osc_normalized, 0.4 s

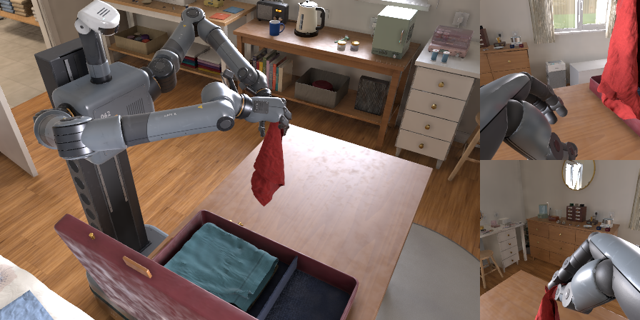R 621 171 447, -3 67 -74, 92 32 25, 0, tips 14 44 122, 24 50 125, 6 51 127, -13 48 121. L 482 337 239, 22 -59 -78, -97 -9 -21, 37, tips 17 -20 124, 26 -73 125, 6 -74 125, -15 -74 121. Base. Camera 1116 -671 1054, -48 62 -62, 80 60 -2

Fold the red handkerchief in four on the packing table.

[0.105, -0.005, 0.000, -0.001, -0.001, -0.157, 1.00, 0.000, 0.000, 0.000, 0.000, 0.000, 0.000, 0.000, 0.000, 0.000, 0.000, 0.000, 0.000, 0.168, -0.115, 0.063, -0.004, -0.014, 0.057, 0.51, 0.003, -0.032, -0.006, -0.001, 0.027, -0.003, 0.000, 0.024, -0.003, -0.001, 0.017, 0.001, 0.000, 0.000, 0.000]
